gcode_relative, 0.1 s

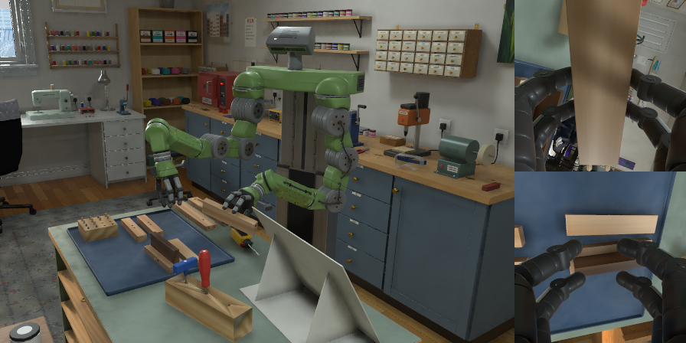R 601 -143 181, 3 25 -97, 29 92 25, 31, tips 18 -24 147, 18 24 147, -18 24 147, -18 -24 147. L 560 88 173, 97 6 -23, 21 24 95, 42, tips 18 29 145, 18 -29 145, -18 -29 145, -18 30 145. Base. Camera 1688 1002 747, -78 -56 -28, -58 81 2

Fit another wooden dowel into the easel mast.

T1 G91 G1 X2.6 Y-1.0 Z-9.2 A-0.1 B1.9 C-9.0 S31.5
T2 G91 G1 X0.0 Y0.0 Z0.0 A0.0 B0.0 C0.0 S27.6
